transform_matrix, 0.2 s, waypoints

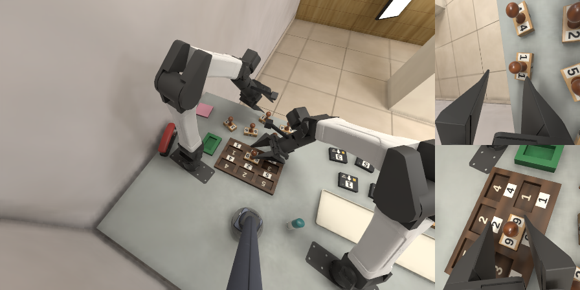R 220 113 882, -46 54 -70, 77 64 -1, 46. L 425 178 912, 45 -44 -78, -81 17 -56, 51. Camera -106 41 1430, 41 31 -86, 60 -80 0
right matrix: -0.447 0.767 -0.461 0.220 0.544 0.642 0.540 0.113 0.710 -0.010 -0.704 0.882; gripper: 0.046
left matrix: -0.383 -0.807 0.448 0.425 -0.882 0.175 -0.438 0.178 0.275 -0.563 -0.779 0.912; gripper: 0.051

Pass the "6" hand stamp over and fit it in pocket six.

right matrix: -0.459 0.766 -0.449 0.220 0.542 0.642 0.542 0.114 0.704 0.006 -0.710 0.921
left matrix: -0.383 -0.807 0.448 0.424 -0.883 0.179 -0.433 0.178 0.270 -0.562 -0.782 0.912
